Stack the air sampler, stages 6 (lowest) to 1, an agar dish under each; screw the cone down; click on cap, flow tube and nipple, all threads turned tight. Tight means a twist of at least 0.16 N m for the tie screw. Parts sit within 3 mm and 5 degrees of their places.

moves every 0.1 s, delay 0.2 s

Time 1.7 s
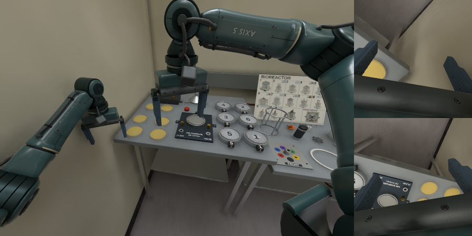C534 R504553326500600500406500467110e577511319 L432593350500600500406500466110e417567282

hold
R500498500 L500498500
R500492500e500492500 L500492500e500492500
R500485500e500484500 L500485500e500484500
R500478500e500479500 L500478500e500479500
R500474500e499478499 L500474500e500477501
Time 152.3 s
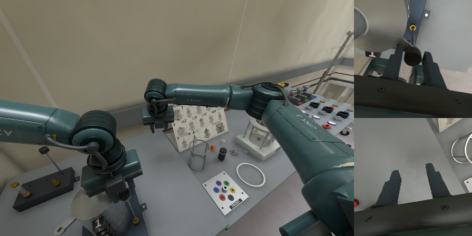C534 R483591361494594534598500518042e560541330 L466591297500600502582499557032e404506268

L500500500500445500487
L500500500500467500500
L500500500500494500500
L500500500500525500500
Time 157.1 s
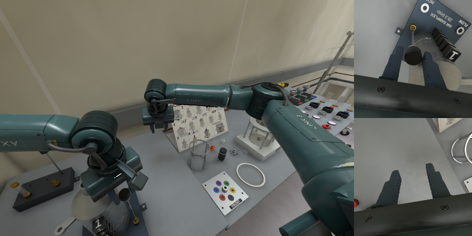C534 R483591361494594534598500518042e560541330 L466592296500600502437501422032e397522271

L500500500500444500500
L500500500500444500500e504490499
L500500500500445500500
L500500500500444500500
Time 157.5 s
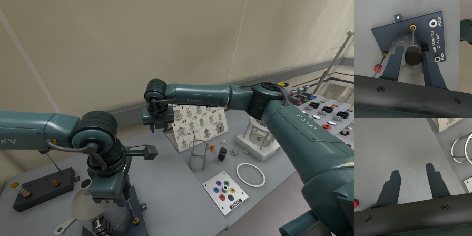C534 R483591361494594534598500518042e560541330 L466592296500600502515502401032e398519270

L500500500500444500500e505489498
L500500500500445500500
L500500500500444500500
L500500500500444500500
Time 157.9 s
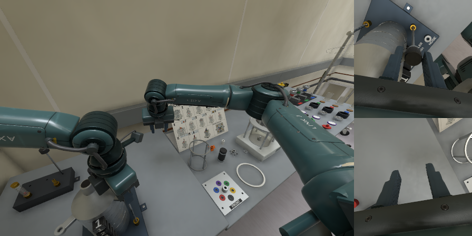C534 R483591360494594534598500518042e560541330 L466592296500600502583501444032e400514270

L500500500500445500500e507487498
L500500500500445501500
L500500500500444501500
L500500500500444500500
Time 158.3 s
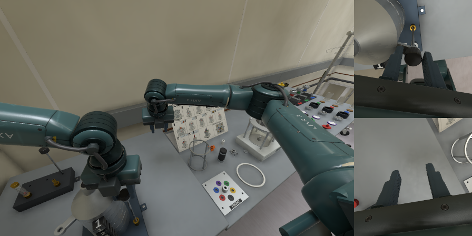C534 R483591361494594534598500518042e560541330 L466592297500600502597500523032e402510269

L499500500500444500500e507485495
L500500500500449500487
L500500500500469500500
L500500500500494500500
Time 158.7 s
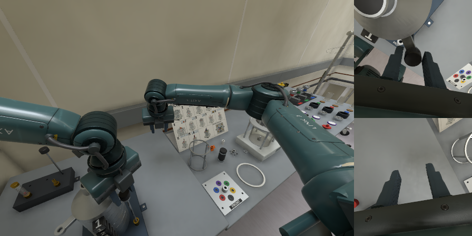C534 R483591360494594534598500518042e560541330 L466592297499600502549499587032e405504268

L500500500500523500500
L500500500500545500500
L500500500500553499492
L500500500500555499500
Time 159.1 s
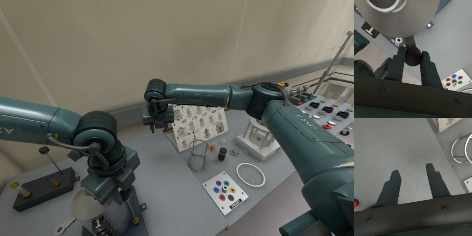C534 R483591360494594534598500518042e560541330 L466592296499600502554499584025e406503267

L500500500500555500500e494511502
L500500500500555500500
L500500500499555500500
L500500500499555500500
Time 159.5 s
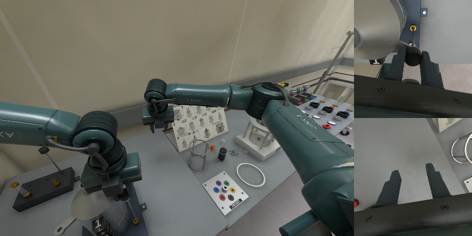C534 R483591360494594534598500518042e560540330 L466592297499600502598500518025e402508269

L500500500500555500500e495509502
L500499500500555500500
L500499500499555500500
L500499500499555500500e496509501
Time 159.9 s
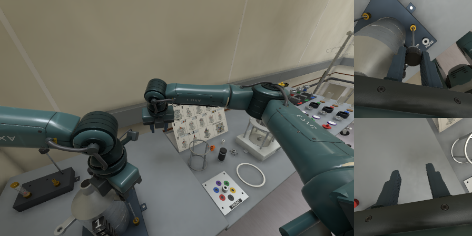C534 R483591361494594534598500518042e560541330 L466592296499600502581502441025e400514270

L499499500499555500500
L499499500499555500500
L499499500499555500500e497507501
L499499501499555500500
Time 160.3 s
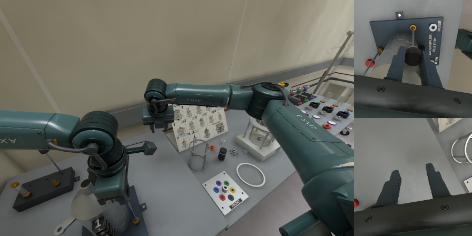C534 R483591361494594534598500518042e560541330 L466592296499600502512502401025e398518270

L499499501500555500500
L499499501500555500500e497506500
L500499501500555500500
L500499501500555500500
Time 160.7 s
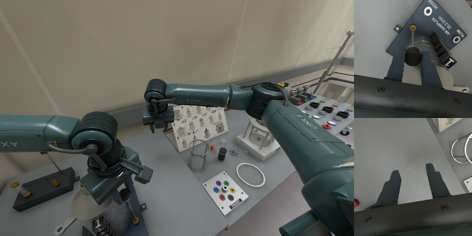C534 R483591361494594534598500518042e560541330 L466592296500600502436501423025e397522271

L500499501500555500500e499506501
L500499501500554500500
L500499501500547500500
L500499501500540500500
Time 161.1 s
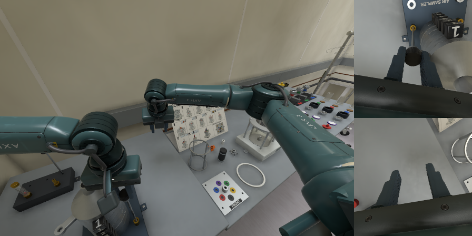C534 R483591361494594534598500518042e560541330 L466592296500600502400500494025e396525271

L500499501500537500500e502501501
L500499501500535500500
L500499501500526500500
L500499501500515500500
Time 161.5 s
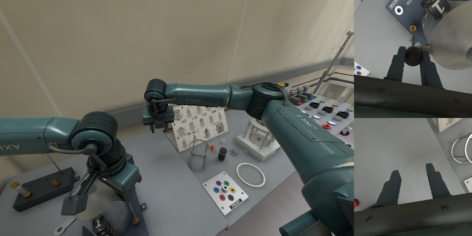C534 R483591361494594534598500518042e560541330 L466592296500600502414499551025e396527271

hold
hold
hold
L499499500500501500516
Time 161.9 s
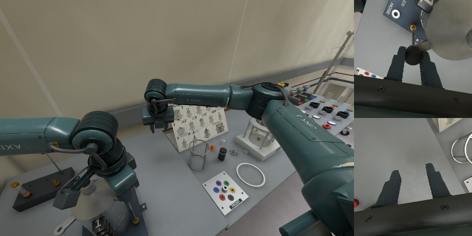C534 R483591361494594534598500518042e560541330 L466592297500600502425499566024e396528272

hold
L500500500500501500500
hold
L501495499
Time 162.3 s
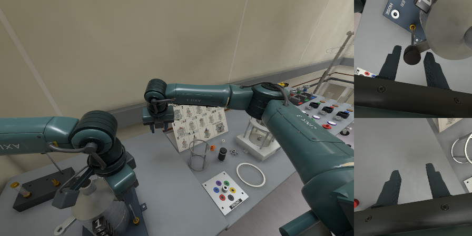C534 R483591361494594534598500518042e560541330 L466592297500600502425499566040e396528271

L500486500
L495478507500495500506
L485475518500486501500
L476476529500477500500
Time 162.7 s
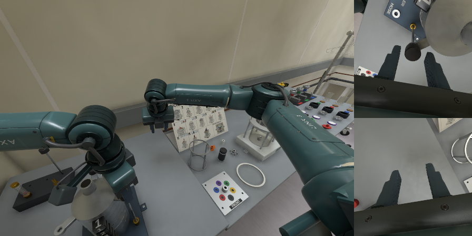C534 R483591361494594534598500518042e560541330 L466588297500600502425499566040e396526271

L470482537500470500500e494491491
L465488540500466500500e495494493
L461492538500465500500e494497493
L456496533500465500500
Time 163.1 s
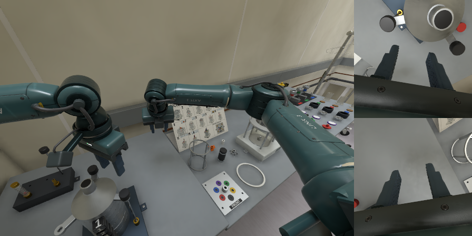C534 R483591361494594534598500518042e560541330 L455579310499600501406499535046e393522267

L453500528500465501500
L450503524500465501500
L449506520500465501500
L448508517500465500500
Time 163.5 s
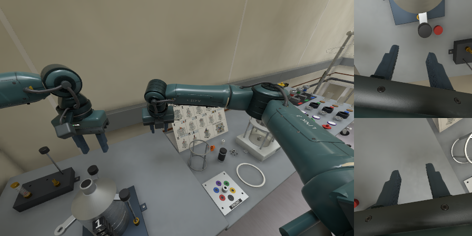C534 R483591361494594534598500518042e560541330 L435577323499600500402499482046e390522264

L449510514500467500500
L448510513500467501500
L447511512500467501500e495504494
L447511512501467501500
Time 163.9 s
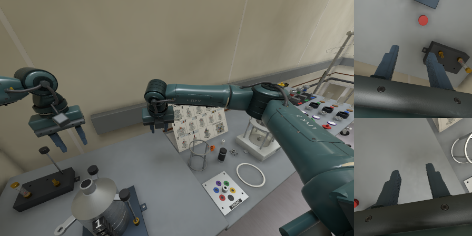C534 R483591361494594534598500518042e560541330 L413581330500600500423500436046e386526260

L447510513501467501500
L449510513500468500500
L451510512500469500500
L459509510500474501500
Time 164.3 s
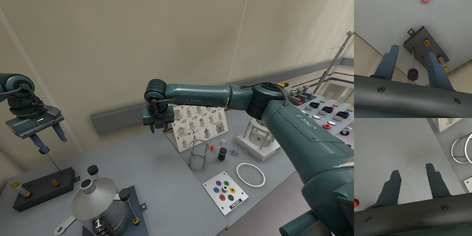C534 R483591361494594534598500518042e560541330 L390585335500600500464500407046e384528260

L471506507500482501500
L484503505500490500500
L494501503500496500500
L500500501
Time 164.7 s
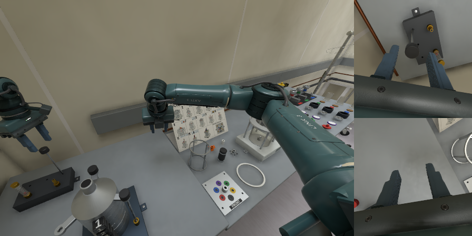C534 R483591361494594534598500518042e560541330 L374588338500600500497500400046e387532264

hold
hold
L500504499
L499509499
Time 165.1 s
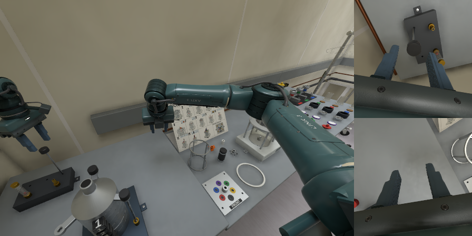C534 R483591361494594534598500518042e560541330 L373588339500600500499500400046e388533265

L499514498
L499517499499500499500
L500515500
L501510500500500500500
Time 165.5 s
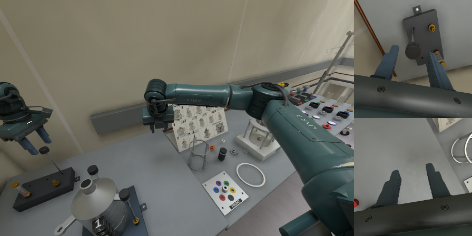C534 R483591361494594534598500518042e560541330 L373593338500600499499499400046e387534265

hold
L500501500
hold
hold
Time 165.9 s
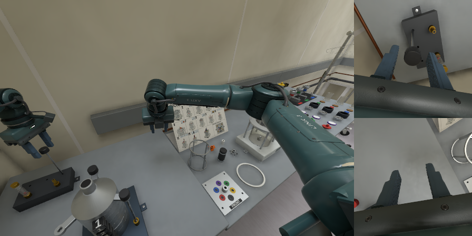C534 R483591361494594534598500518042e560541330 L373596338501600499499499400046e387537265

L500500500500500500468
hold
hold
hold
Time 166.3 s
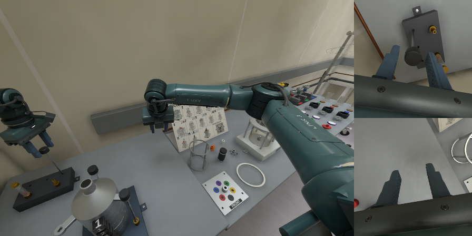C534 R483591361494594534598500518042e560541330 L373597338501600499499499400039e388537265

hold
hold
L500498500
L500491500
L500482500
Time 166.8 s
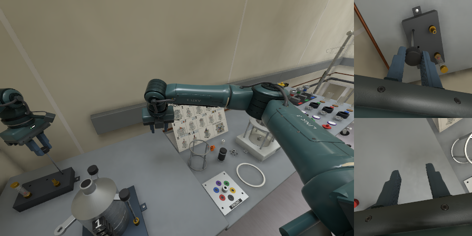C534 R483591361494594534598500518042e560541330 L373597338501600499499499400024e388537265

L500469500
L501458499500498500500
L505453495500489500500
L509456491499479500500
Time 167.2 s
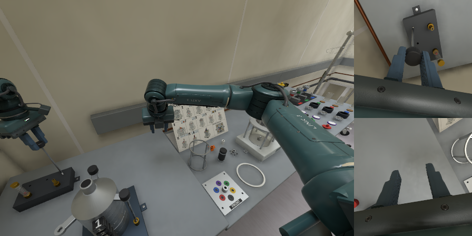C534 R483591360494594534598500518042e560541330 L373587338501600499499499400024e388533265

L512462487499471500500e496476486
L515468485499467501500
L516471483499465501500
L516472483500464500500
